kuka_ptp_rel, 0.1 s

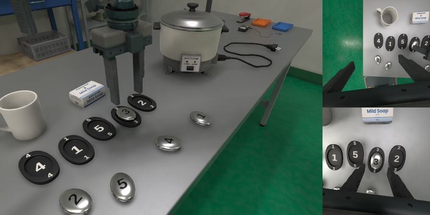R joints 101 42 -104 92 -82 83 -117, 658 -276 84, 1 0 -100, -26 -97 -1, 64. L joints 112 2 -95 56 -69 99 -126, 692 -27 288, 0 0 -100, 0 -100 0, 128. Torso joints 608. Camera 378 98 381, 35 -72 -59, -89 -46 3

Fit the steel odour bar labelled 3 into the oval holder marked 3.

R: PTP_REL {A1 1.02, A2 0.36, A3 -0.20, A4 0.99, A5 0.63, A6 0.37, A7 0.54}
L: PTP_REL {A1 0.00, A2 -0.04, A3 0.00, A4 -0.10, A5 0.00, A6 0.03, A7 -0.06}
